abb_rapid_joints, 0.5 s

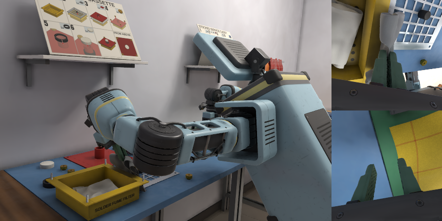R joints 131 48 -89 117 -83 94 -111, 459 -203 83, 0 -1 -100, 0 -100 1, 35. L joints 116 93 -70 109 119 -93 20, 393 438 119, 0 -43 -90, 0 -90 43, 3. Torso joints 302. Base. Camera -293 997 410, 66 -74 -15, -74 -67 4
T_ROB_R: MoveAbsJ [131.1,47.6,-88.9,116.9,-82.6,94.2,-110.5], vmax, fine, tool0;
T_ROB_R: g_MoveTo 35.2;
T_ROB_L: MoveAbsJ [115.8,92.6,-70.0,109.0,118.5,-92.9,20.2], vmax, fine, tool0;
T_ROB_L: g_MoveTo 3.4;
Set_torso [302.5];
Set_base [0.0,0.0,0.0];

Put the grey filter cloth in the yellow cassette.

T_ROB_L: MoveAbsJ [112.3,94.5,-71.7,100.7,117.9,-93.1,9.0], vmax, fine, tool0;
T_ROB_L: g_MoveTo 0.0;
Set_base [-0.2,0.0,0.0];
